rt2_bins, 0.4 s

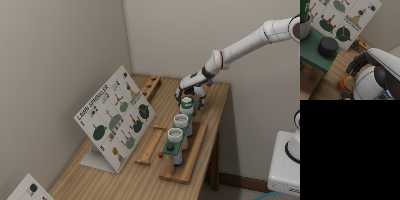R 591 -126 53, 0 -1 -100, 100 0 0, 60, tips 21 26 177, 34 107 178, 9 107 178, -14 57 94, -30 56 85. Base. Camera 147 1163 1046, 38 -73 -57, -91 -40 -9

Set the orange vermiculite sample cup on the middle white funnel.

0 128 128 127 128 128 128 157 128 132 128 128 124 128 128 124 128 128 128 128 128 128 128 128 128 128
